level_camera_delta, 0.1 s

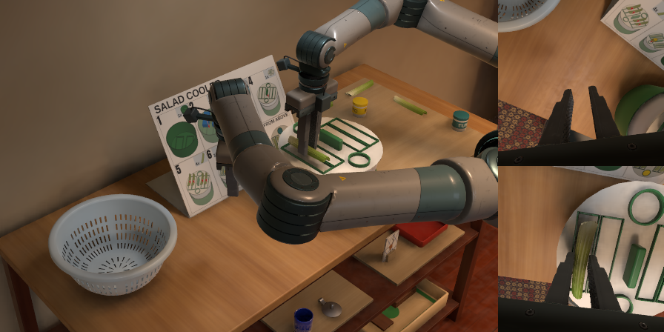R 156 964 1403, -1 100 1, 73 0 69, 22. L -18 956 1239, 3 98 20, 12 -21 97, 26. Base. Camera 1172, 1 59 81, 100 -2 0

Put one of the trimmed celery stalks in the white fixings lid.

R499503500500499500499 L500500500
